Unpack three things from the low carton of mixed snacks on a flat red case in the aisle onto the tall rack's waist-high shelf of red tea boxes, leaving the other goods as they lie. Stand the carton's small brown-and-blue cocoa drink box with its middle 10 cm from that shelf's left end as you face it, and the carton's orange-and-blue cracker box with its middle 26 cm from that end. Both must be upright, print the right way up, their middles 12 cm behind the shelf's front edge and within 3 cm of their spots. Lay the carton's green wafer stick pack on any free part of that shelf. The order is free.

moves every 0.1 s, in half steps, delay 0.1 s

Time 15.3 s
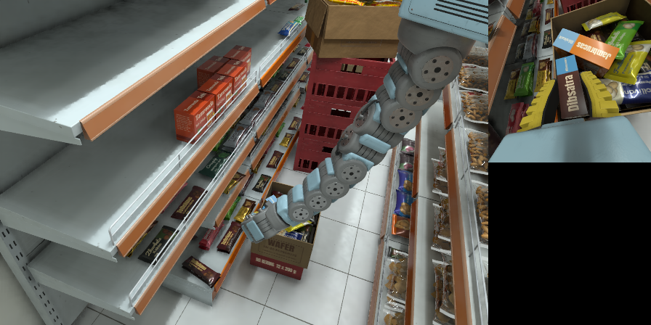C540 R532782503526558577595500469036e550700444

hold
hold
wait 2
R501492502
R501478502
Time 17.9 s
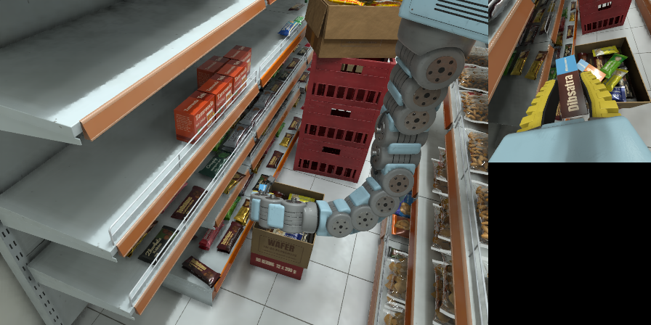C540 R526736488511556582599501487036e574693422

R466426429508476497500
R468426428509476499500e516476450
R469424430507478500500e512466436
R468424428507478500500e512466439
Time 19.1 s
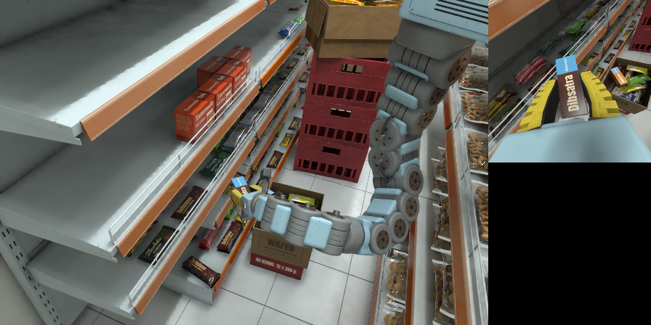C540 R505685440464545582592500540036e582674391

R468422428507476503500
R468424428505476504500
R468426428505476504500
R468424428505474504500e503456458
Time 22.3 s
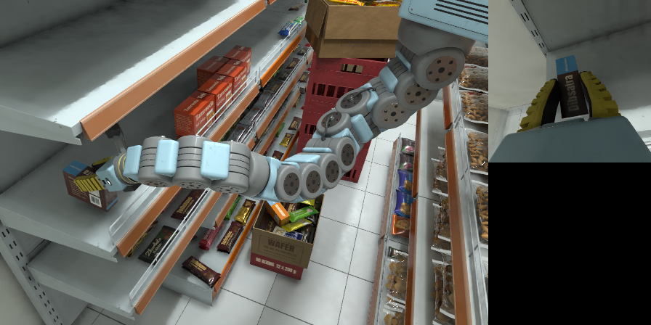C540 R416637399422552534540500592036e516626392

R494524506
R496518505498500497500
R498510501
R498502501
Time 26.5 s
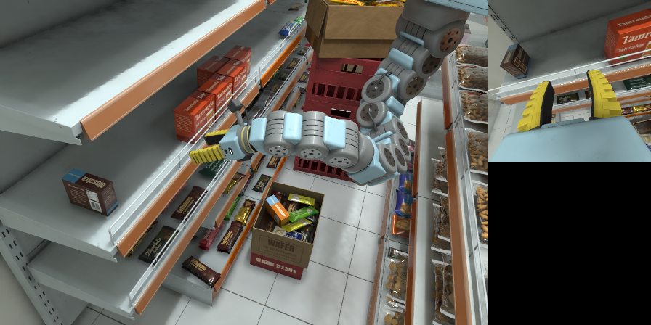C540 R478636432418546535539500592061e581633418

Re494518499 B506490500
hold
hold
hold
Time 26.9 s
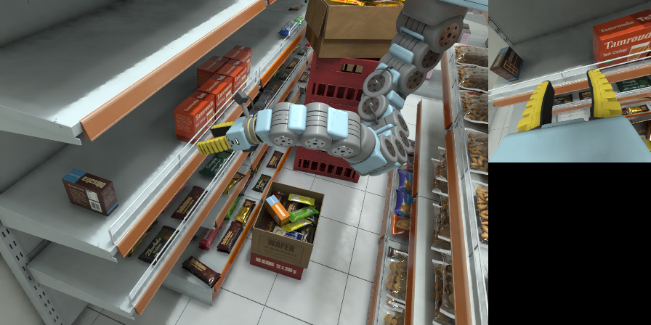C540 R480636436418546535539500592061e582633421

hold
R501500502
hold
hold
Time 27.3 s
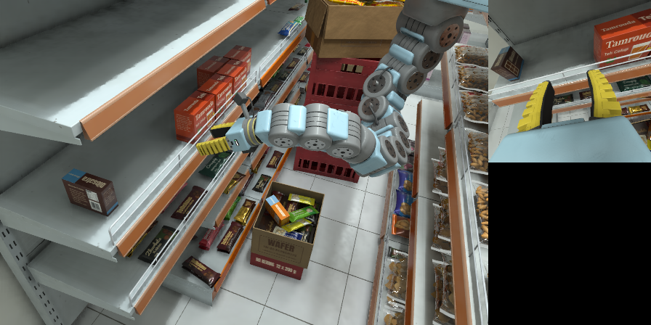C540 R480636435418546535539500592061e582633420

R507514500500502500506
R514530501502504499500
R526550500501508497500
R533568501501512497500
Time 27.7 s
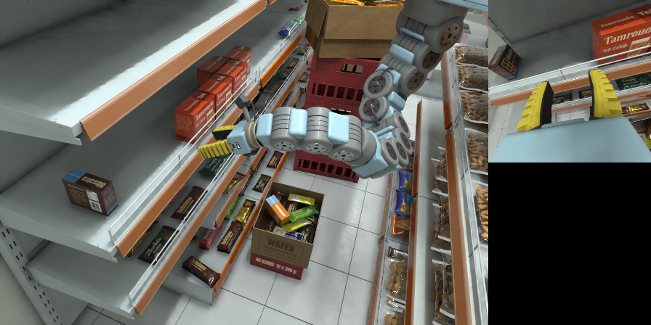C540 R481639436419546536540499591067e584635420

R541584505502512496500
R545592512502514496500e530574510
R547592518502514496500
R546592521501516494500
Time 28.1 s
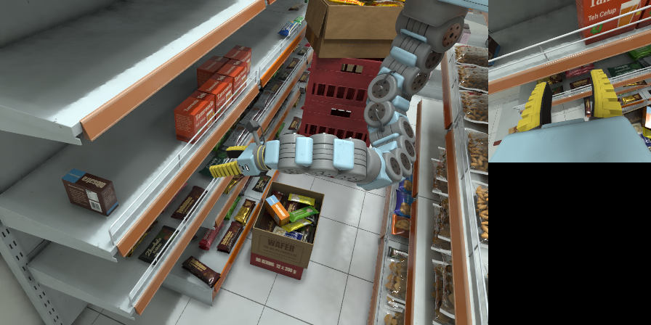C540 R490657437424548544549497587068e590648421

R549594526501516494500
R548588529501514494500
R549586533501514494500
R547586539501514494500
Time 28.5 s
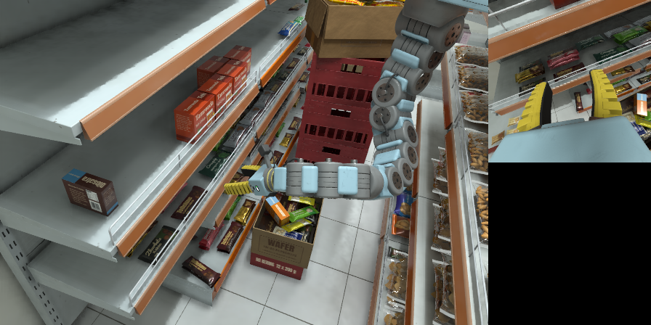C540 R500677443430549552558495582068e597661426

R547584542501514494500
R548582543501514494500
R548580548501512494500
R548578550501512494500
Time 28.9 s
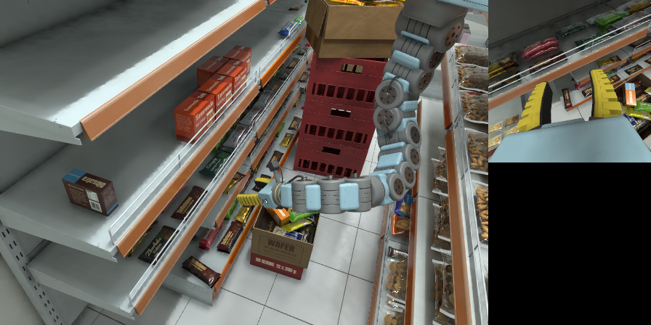C540 R512698453439551561566491574068e606674435

R546578552501512494500
R544578553500512496500
R546576556500512496500
R547574560501512494500
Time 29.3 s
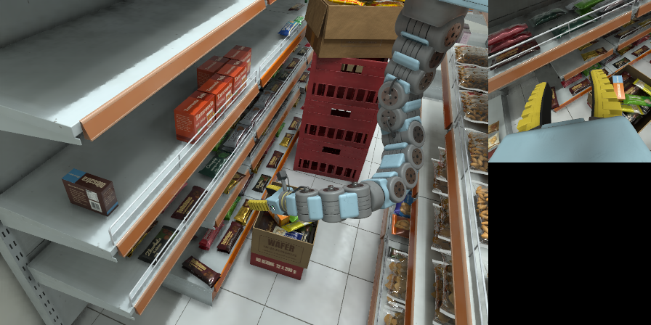C540 R523716465446552566572489568068e612682443

R545572562502512496500
R542570561501512497500
R544568564500510496500
R546568568500510496500
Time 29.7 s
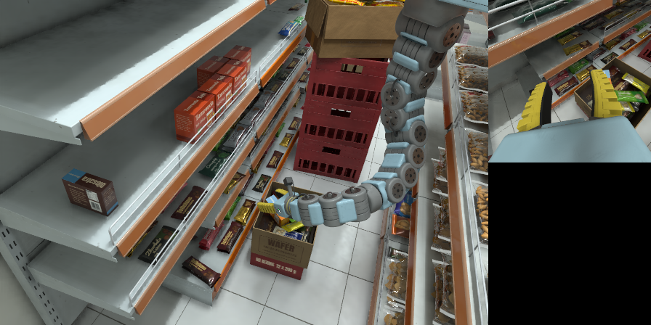C540 R532732479453552571578486561068e617689452

R546566570500510496500
R542564568500510496500
R543564570500510496500
R543564570500510496500
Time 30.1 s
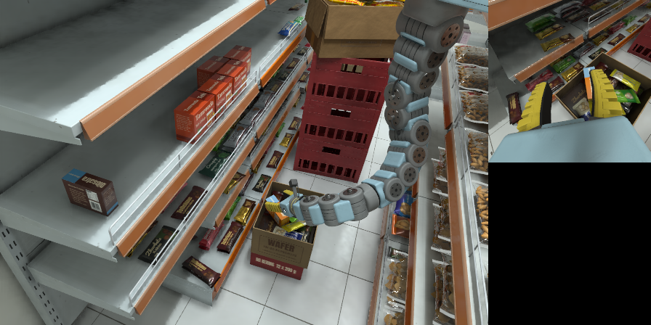C540 R541745493459553574581484556068e620694459

R540558565500508496500
R531548558501508497500
R525534544
R517522527499504498500
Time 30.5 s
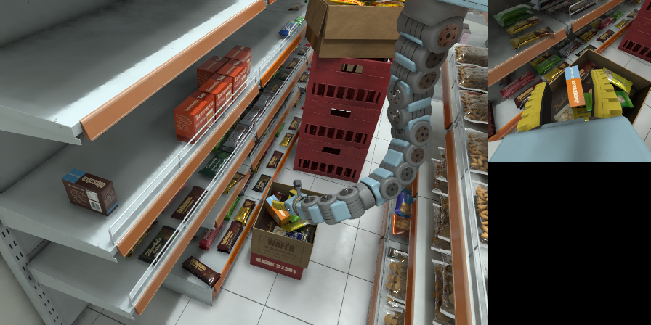C540 R550759509466553578585482550068e623700469

R510512513
hold
hold
hold
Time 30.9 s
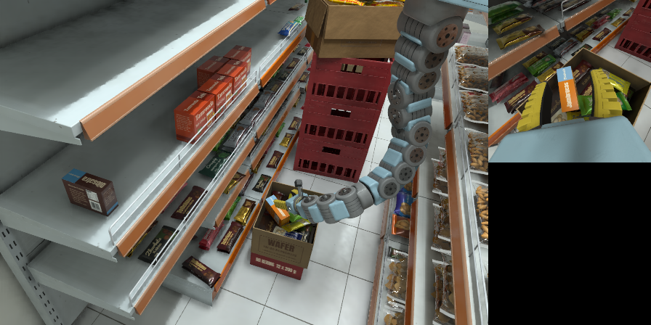C540 R552761511467554578585481549068e623700470

hold
R495512503
R491528508
R482546513
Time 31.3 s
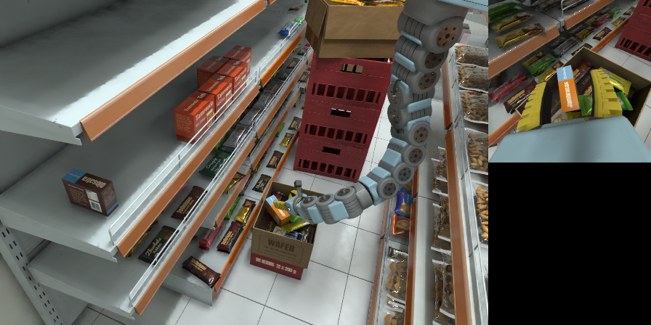C540 R551763512468554578585481548068e623701470

R477562516497500499500
R478570521
R485572526496502498500
R493558523
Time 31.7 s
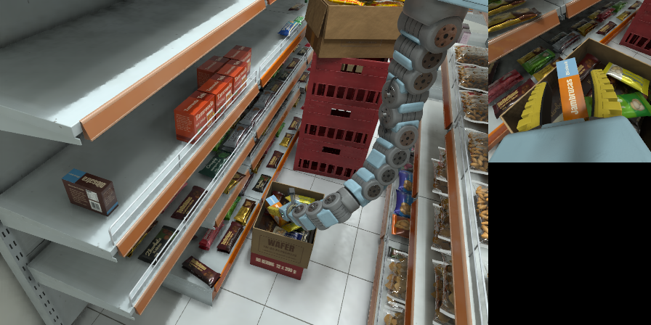C540 R547777516468553579586481548068e612705473

R496542517
R499532510
R503526508
R500514504
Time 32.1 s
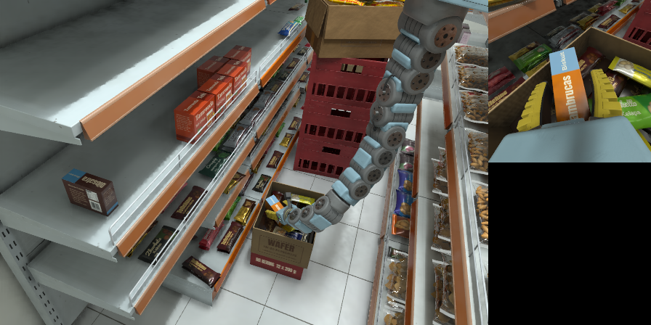C540 R546787520469554578586481548068e603707476

hold
hold
R500500500500500500460
R500500500500500500460
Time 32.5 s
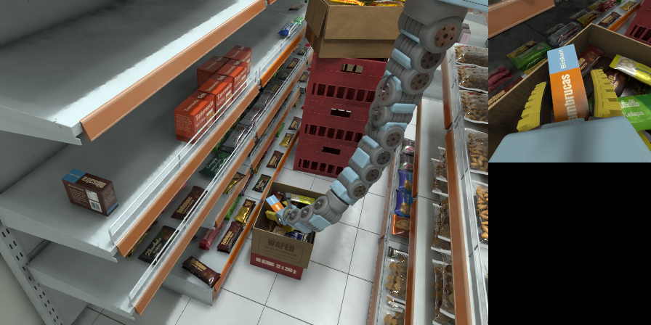C540 R547788520469555578586481548068e601707476

R498500501500500500460
R500500500500500500460
R500500500500500500490
R501500502500500500490
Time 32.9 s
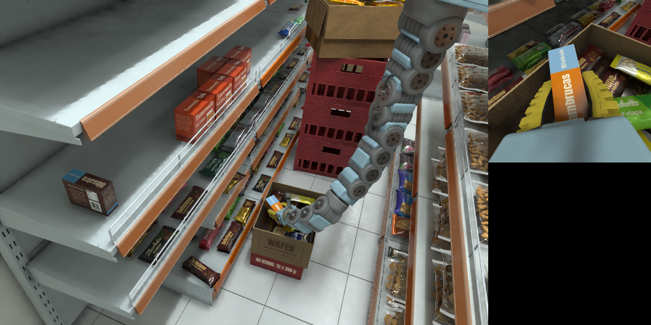C540 R546788520469555578586481548042e601707476

R501500502500500500490
R501500502500500500490
hold
hold
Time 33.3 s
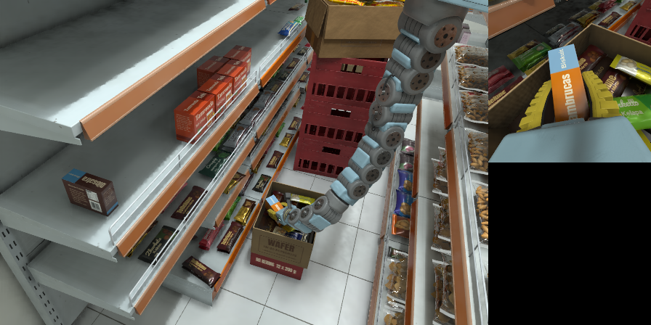C540 R546788520469555578586481548042e602707477

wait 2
R500486500
R499470498
R501450497e543490485
R502434496e549484477
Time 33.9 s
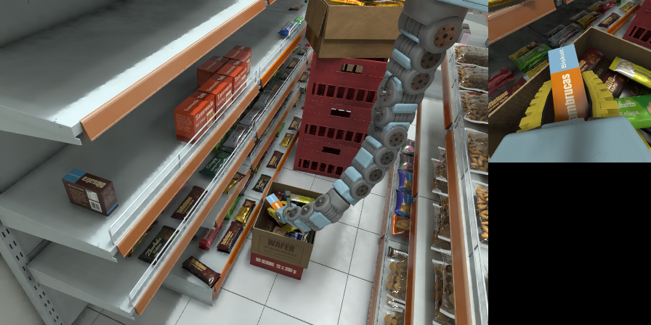C540 R546783520469556577586481548042e608706475

R500420500
R500416504
R503432508
R501454506
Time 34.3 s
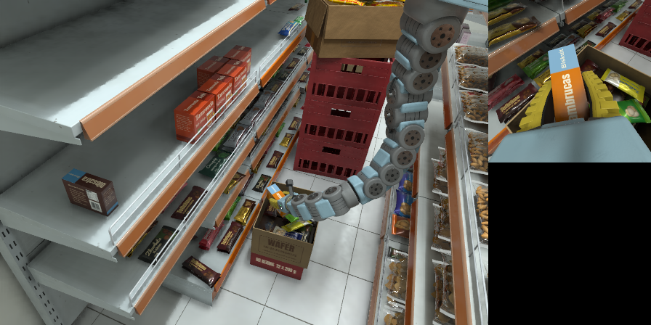C540 R546768520469556577586482548042e616702472

R499474503
hold
hold
R499500498
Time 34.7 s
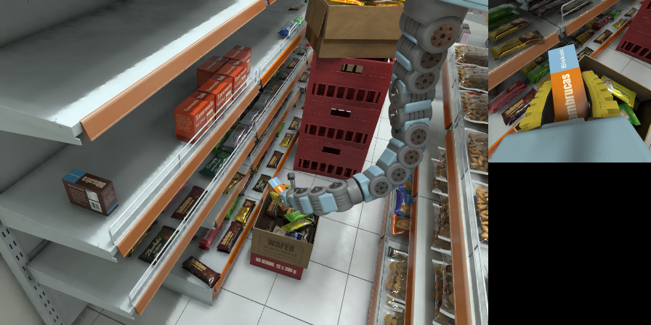C540 R547761521469555578586481548042e618701471

hold
hold
R499500498
hold
hold
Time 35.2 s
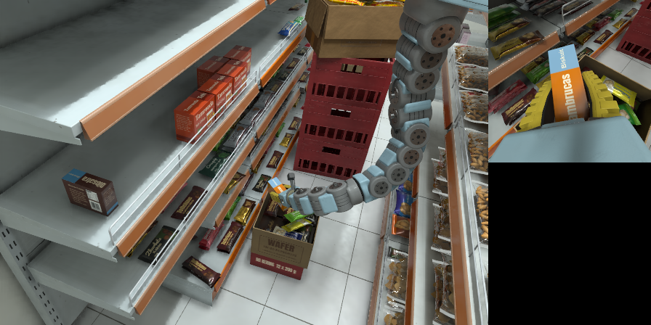C540 R546761520469554578586481548042e618701471

hold
R495488491500498500500
R487474480500496500500
R481456465499494503500
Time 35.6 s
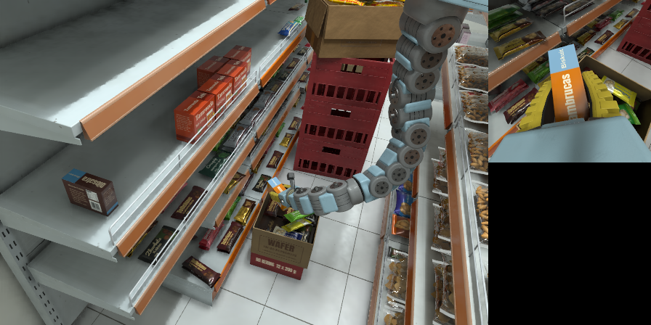C540 R546760519468555577585481549042e618700471

R473440453501492506500
R471430445503490505500
R467424438503490505500
R464420438504490507500
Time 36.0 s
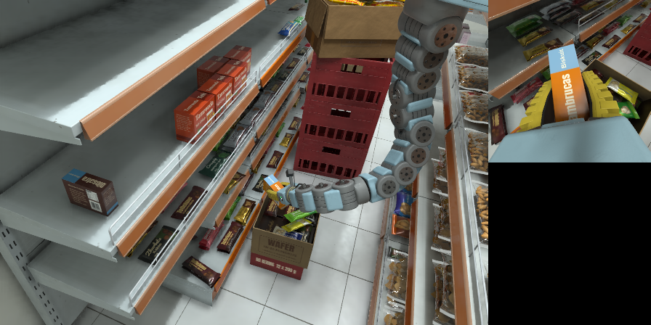C540 R539744506460554574582484555042e620694462

R464420438504490507500
R465420439503490508500
R464418438501488506500
R463418436503488505500e491466459
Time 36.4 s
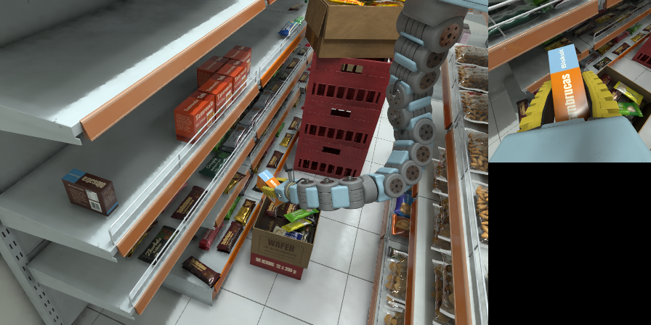C540 R532728494453551572578487561042e619689457

R463418436503488508500e488466458
R463418436503488508500
R464418438501488506500
R463418436501488506500
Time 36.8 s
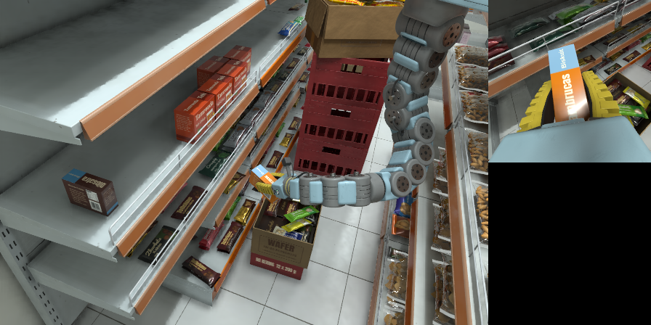C540 R525710480445549567573489568042e618681448

R462418434503490508500
R465418435501488506500
R465418435501488506500
R464420438501488506500
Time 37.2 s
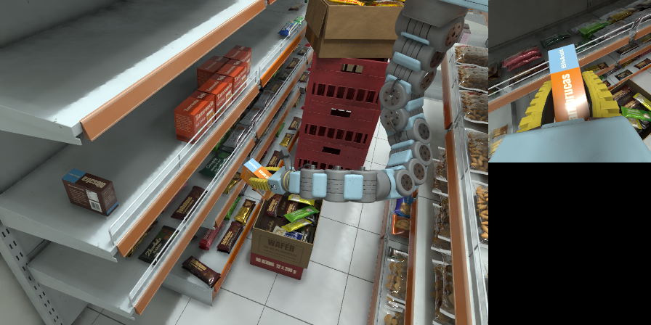C540 R517692466437546562567492574042e614673439

R464420438501488506500
R464418438500488507500
R466420437500488507500
R467420438501488506500
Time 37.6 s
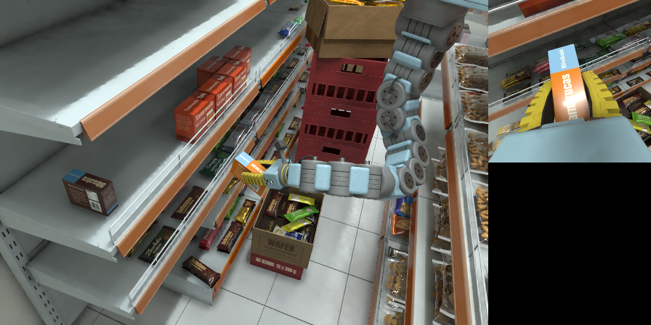C540 R508672450429543556560495580042e607662428

R466420437501488506500
R466420437500488507500
R464420438499488506500
R462420439499486506500
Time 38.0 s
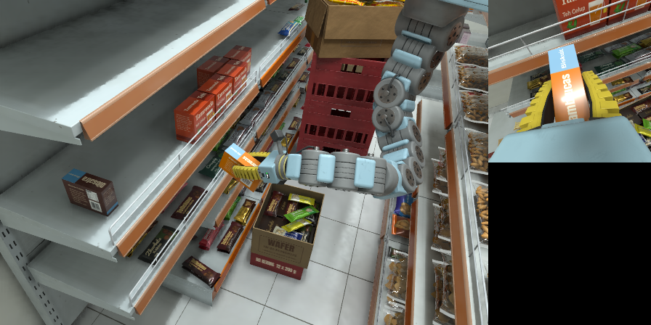C540 R502656438424540551554496584042e602655422

R460418440500486507500
R456422445501488506500
R450424449501488506500
R447432460500488507500
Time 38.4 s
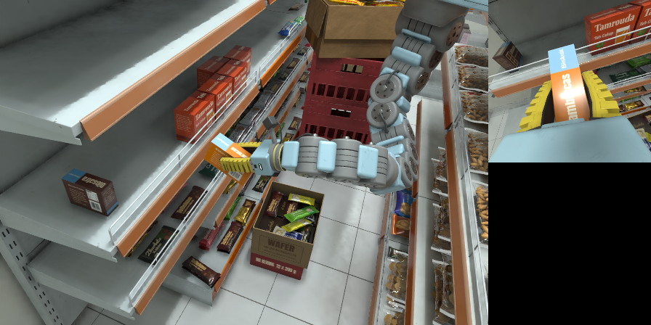C540 R493639424418537544547497588042e594644415

R448442469500488507500
R446454481500490507500
R442460489500492507500
R436472502501494506500
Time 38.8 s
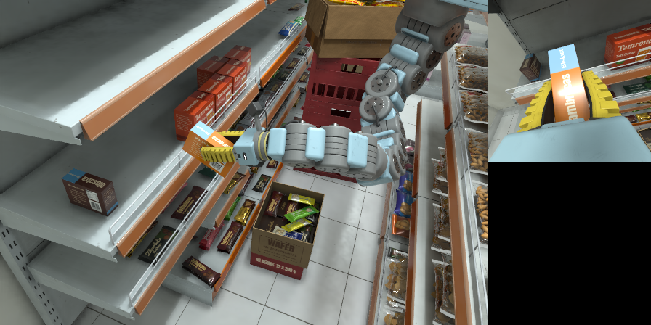C540 R479625418413532539540499591042e580635413

R431484514501496506500
R422492529501498506500
R411496539503498508500
R404498543503496508500
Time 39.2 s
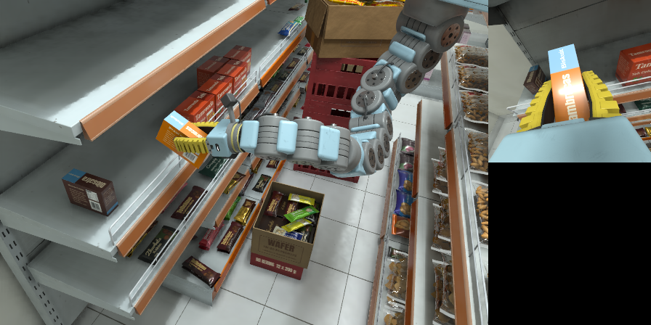C540 R462623423412527539540499592042e564634419

R404500543501496506500
R415504538499496506500
R430514531
R444542527496498493500
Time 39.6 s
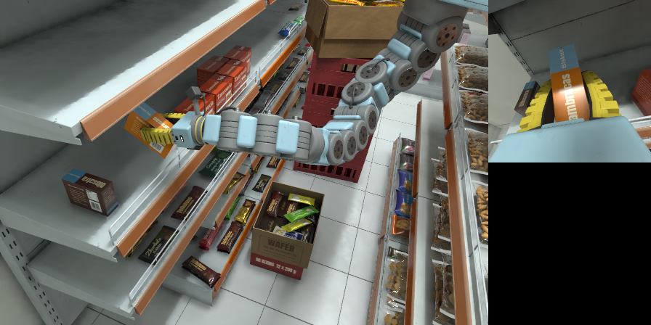C540 R445623430411523539540499592042e551633426

R452568521492498484500
R458570519489498474500
R463562516486498469500
R466550514483498466500
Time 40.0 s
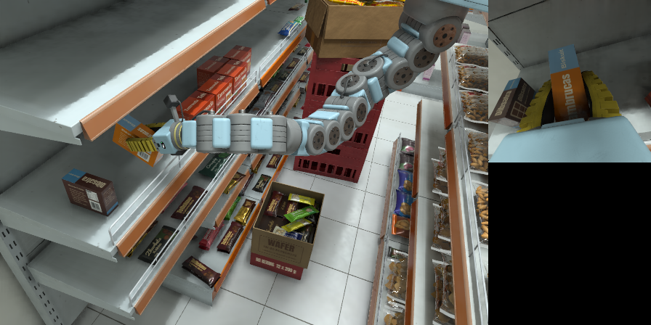C540 R435636435415537537539499592042e540630434

R472544512482498464500
R477534512484498467500
R481532512488498472500
R486526508489500479500
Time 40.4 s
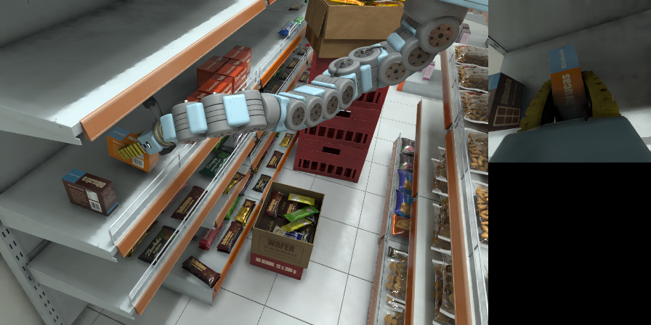C540 R429644437426559532539499592042e528617443

R491518505492500486500
R498518501495500491500
R501520502
hold
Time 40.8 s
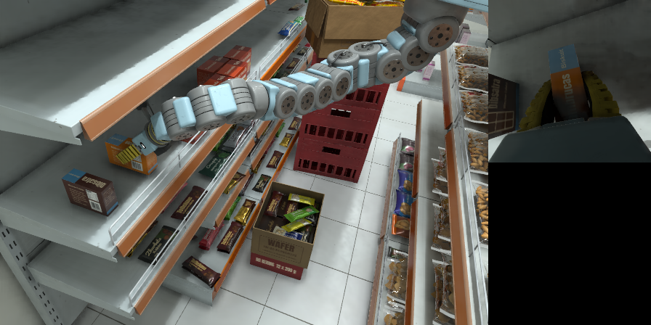C540 R427650438432567529539500592042e522611447

R498502501
hold
hold
hold
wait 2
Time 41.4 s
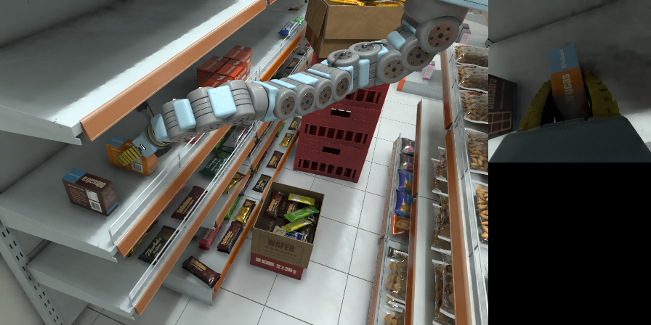C540 R427650438432567529539500592042e522611447

R501498502
hold
R500500500
hold
hold
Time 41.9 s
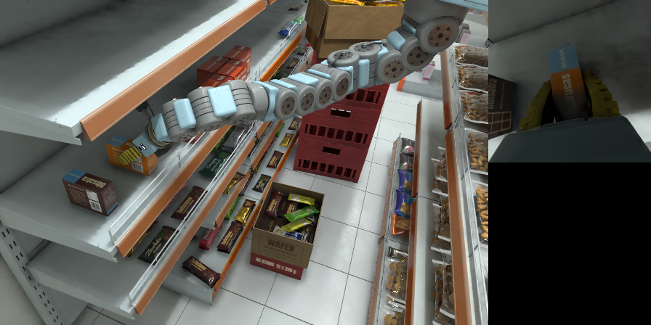C540 R427650438432567529539500592042e522611447

R500500500500500500526
hold
hold
hold
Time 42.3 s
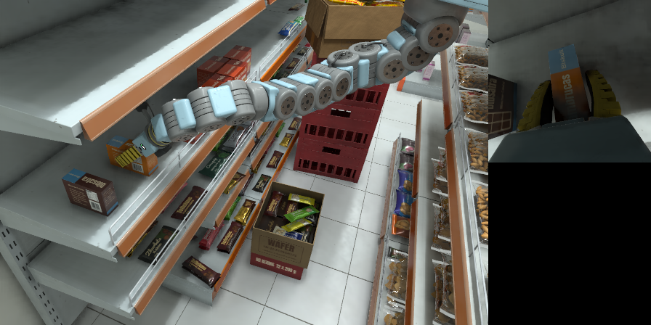C540 R427650438432567529539500592064e522611447

hold
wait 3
R511490495501500502500
R526478489503500505500
R544468480506500510500
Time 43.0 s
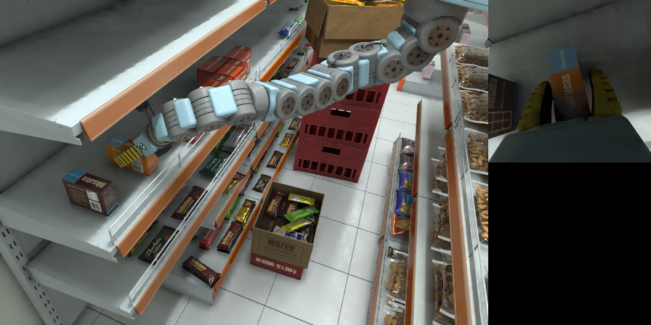C540 R429648438431566529539500592065e525613446

R560456472507500515500e570540454
R575450465508500516500
R586456464508502516500
R593472461507502515500
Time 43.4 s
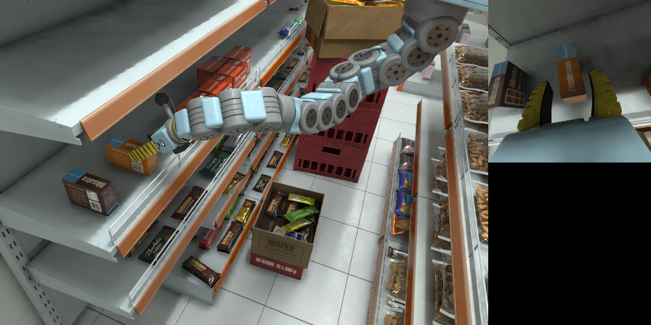C540 R443638431424557531538501593065e543621435

R598490461507502512500
R600504464508504509500
R596512476507508507500
R592526500505516504500
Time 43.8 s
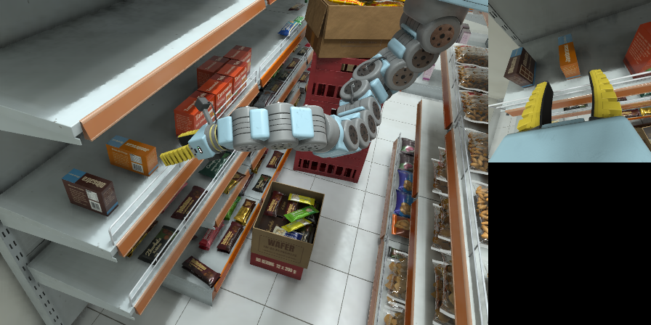C540 R462636424420550532538501593065e562626425

R588538525503522501500e577544464
R581552547502526499500
R570552560501530497511
R565560568500532496500
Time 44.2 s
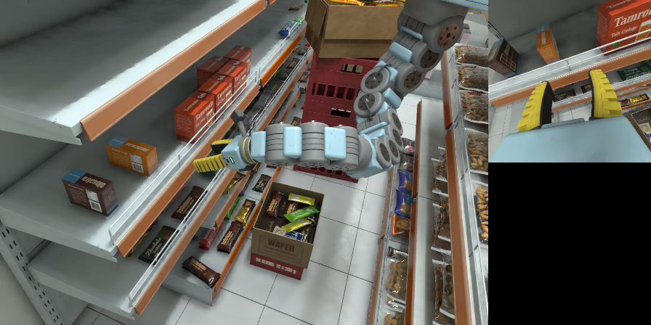C540 R481644429424549543550501587065e580635419

R563560567499534494500
R563562567499534494500
R560562566497534495500
R563566567497534495500e508552516
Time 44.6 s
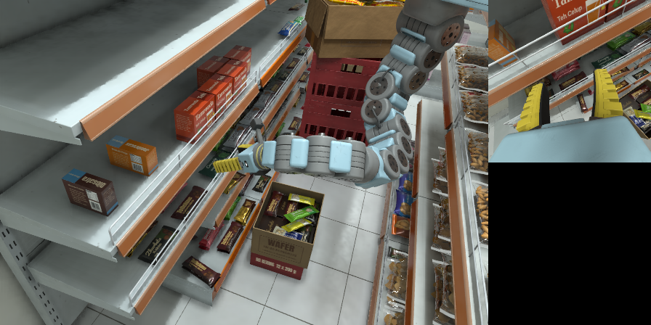C540 R497659446440553560570500571077e589646421

R562564565497534495500
R561566564497534495500
R561568564494536494500
R561568564494536494500e506526522
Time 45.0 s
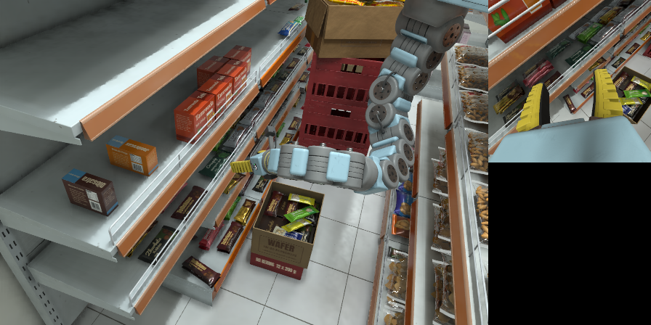C540 R510674461457556571586500552077e591656426

R559568562495536496500e508516521
R559572562493536497500e508510521
R559572562493536497500e502512522
R557572559493538497500e495510522
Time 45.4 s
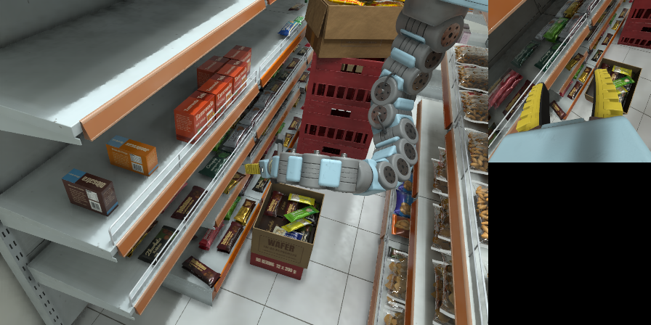C540 R522687473476560576595500530077e594659429

R556572557492538498500e492514526
R555574555490536499500
R554574554490536499500
R552574550492538498500e483516529
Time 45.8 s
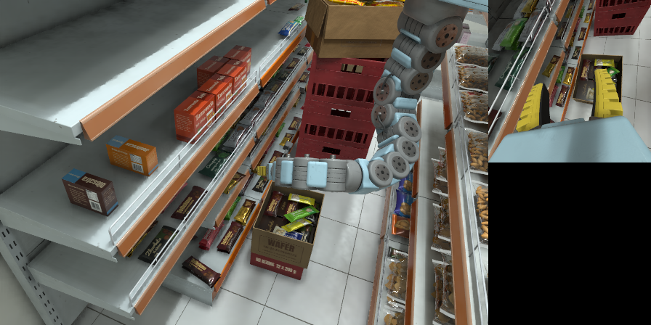C540 R535704486498564577600501503077e593663435

R547570546493536500500e480512529
R545570543491536501500
R549574541489538502500
R547574542492538503500
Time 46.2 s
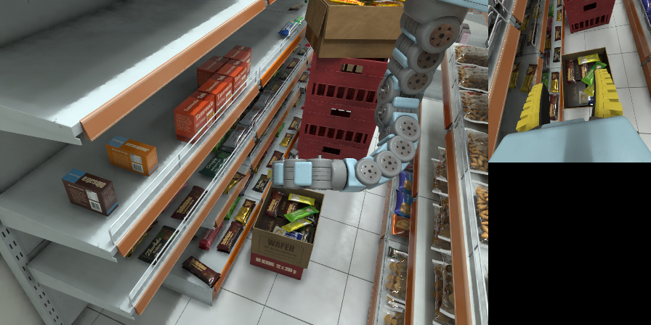C540 R546720497519568571597500475077e589668443

R543574539492536503500
R538574535490536504500
R537572533491536505500
R536572532493536507500
